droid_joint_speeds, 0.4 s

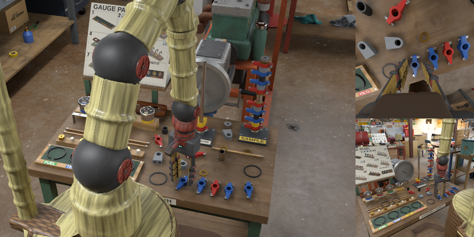R joints 6 24 27 121 0 8 4, 426 -39 813, 1 0 -100, -17 -99 0, 43. Torso joints 251. Camera -550 -412 1806, 75 31 -59, 39 -92 2

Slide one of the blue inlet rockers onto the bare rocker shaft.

[0.00, 0.01, 0.00, -0.01, -0.02, 0.00, 0.02, 0.89, 0.000]
